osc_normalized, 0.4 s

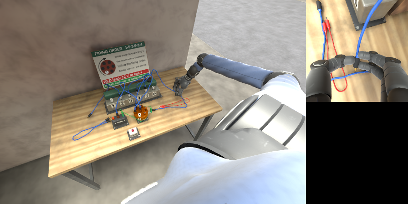R 634 -710 60, 30 27 -91, 79 -61 8, 7, tips 0 -16 158, 15 11 160, -15 15 160. Base. Head -38 50. Camera 114 -59 899, 51 -40 -77, -62 -78 0

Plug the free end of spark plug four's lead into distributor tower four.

[-0.087, 0.127, 0.114, -0.003, -0.134, -0.078, 1.00, 0.000, 0.016, -0.007, 0.000, -0.012, -0.008, 0.000, -0.012, -0.004, 0.000, 0.000, 0.000, 0.000, 0.000]
